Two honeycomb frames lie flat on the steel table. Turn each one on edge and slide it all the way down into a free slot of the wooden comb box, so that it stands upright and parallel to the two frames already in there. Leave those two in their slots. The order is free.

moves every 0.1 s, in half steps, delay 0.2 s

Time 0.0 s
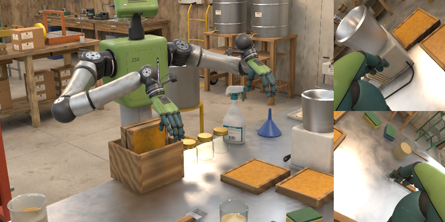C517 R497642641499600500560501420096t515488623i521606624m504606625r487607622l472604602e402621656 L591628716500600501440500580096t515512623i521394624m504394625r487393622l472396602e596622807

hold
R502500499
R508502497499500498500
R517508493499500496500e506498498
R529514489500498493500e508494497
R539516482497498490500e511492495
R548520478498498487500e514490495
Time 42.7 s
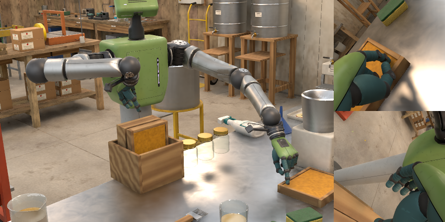C517 R463628679533591525444498583058t515510624i521583626m504584626r487584621l473584610e382585660 L598689639502600495470506595000t533422594i529390621m505460564r490462559l478463555e578621746

R528496467508526501500 L485514503
R528498467507526503500 L478514503
R528498470507526503500 L472512503i502503501e500494497
R528498470507526503500 L462510502506506501500
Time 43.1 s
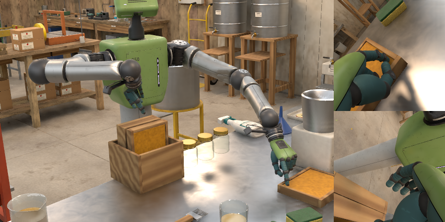C517 R469628672536590524460492591060t515509624i521584626m504584626r487584621l473587609e385585658 L597690639502600493470507595000t533422594i527387620m505460564r490462559l478463555e578622746

R527498469507526503500 L448508503506516501500i503505502
R527498469508524501500e510496497 L429510504503524500500i507506503
R527498469508526501500 L416510503503528500500i508506503
R527498469507526503500 L412508504506530501500i509508503
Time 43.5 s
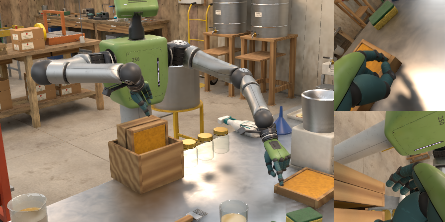C517 R475627666538590522479486597060t515509624i521584626m504584626r487584621l473587609e387586657 L590690639502600493474507596000t533422594i523385619m505460564r490462559l478463555e579621747

R527500469507526503500 L407508505506532501500i509509504
R530500469507526503500 L406510503504532502500i509510504
R528500470507524503500 L409510503504532502500i507510504
R527500469507524503500 L406512503504534499500i507511503e487502485
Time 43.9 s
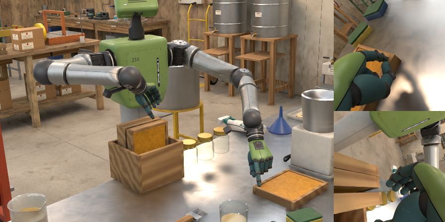C517 R481627659540590519499480598060t515509624i521584626m504584626r487584621l473587609e390586657 L573690640501600493493507599000t533422594i525386620m505460564r490462559l478463555e580621748

R527500469508526501500 L406512503504534499500i508511503e484500482
R527500469508526501500 L407514505507532500500i508509502
R527500469507526503500 L409514503507532500500i509507502
R527500469507526503500 L406516503506532498500i509507502
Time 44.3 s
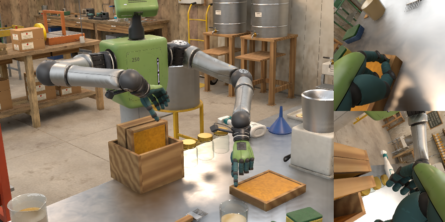C517 R487627652541590517517474595060t515509624i521584626m504584626r487584621l473587609e392586656 L556690639499600492513509599000t533422594i526391622m505460564r490462559l478463555e578622747

R528500470507524503500 L408516502508532497500
R527500469507524503500 L410516501509532499500i508505501
R527500469508526501500 L418516502508528497500e469506470
R528500470508526501500 L434516503506524498500i505504501e474502474
